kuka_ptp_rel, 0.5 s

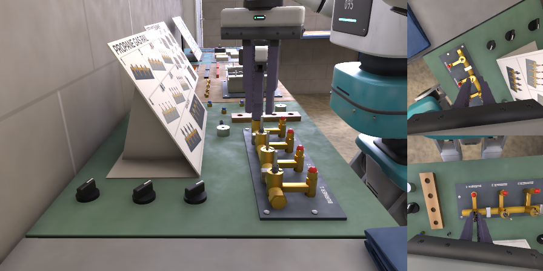R joints 111 12 -105 111 -73 74 -75, 339 3 68, 0 0 -100, 21 98 0, 11. L joints 102 52 -82 122 106 -101 -36, 360 200 148, 0 0 -100, 95 -31 0, 25. Torso joints 293. Base. Camera 431 757 316, 5 -93 -37, -100 -4 -3

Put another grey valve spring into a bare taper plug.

R: PTP_REL {A1 0.18, A2 0.08, A3 0.29, A4 0.03, A5 0.23, A6 0.18, A7 -0.03}
R: GRIP(25.7)
L: PTP_REL {A1 -0.13, A2 -0.50, A3 -0.08, A4 -0.08, A5 -0.16, A6 0.18, A7 0.37}
